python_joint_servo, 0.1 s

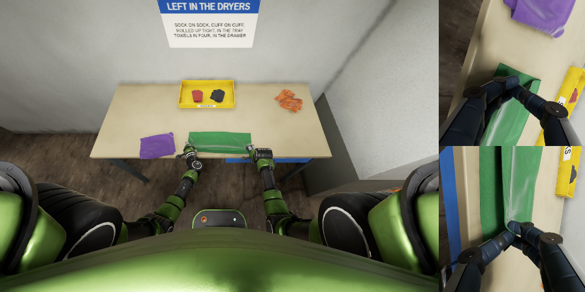R joints -1 -6 85 2 -67 -12, 540 -191 866, 77 16 -62, 61 13 78, 0, tips 0 -2 145, 12 3 147, -12 3 147. L joints -19 -6 73 -104 -40 -65, 548 195 867, 60 23 -76, 72 26 65, 0, tips 0 4 145, 12 1 146, -12 -5 148. Torso joints 798. Base. Head 0 63. Camera 96 0 1784, 45 0 -89, 0 -100 0
right.servo_j([-0.014, -0.097, 1.475, 0.038, -1.176, -0.201])
right.gripper.move(0.000)
right.move_thumb(0.000, -0.002, 0.145)
right.move_index(0.012, 0.003, 0.147)
right.move_middle(-0.012, 0.003, 0.147)
left.servo_j([-0.325, -0.106, 1.268, -1.808, -0.692, -1.135])
left.gripper.move(0.000)
left.move_thumb(0.000, 0.004, 0.145)
left.move_index(0.012, 0.001, 0.146)
left.move_middle(-0.012, -0.005, 0.148)
torso.move(0.798)
base.move(0.000, 0.000, 0.000)
head.move(0.000, 1.100)

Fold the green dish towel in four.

right.servo_j([-0.013, -0.102, 1.469, 0.039, -1.170, -0.197])
right.move_thumb(0.000, 0.021, 0.131)
right.move_index(0.012, -0.016, 0.137)
right.move_middle(-0.012, -0.016, 0.137)
left.servo_j([-0.326, -0.108, 1.257, -1.822, -0.696, -1.118])
left.move_thumb(0.000, -0.019, 0.132)
left.move_index(0.012, 0.017, 0.137)
left.move_middle(-0.012, 0.018, 0.136)
head.move(0.001, 1.099)
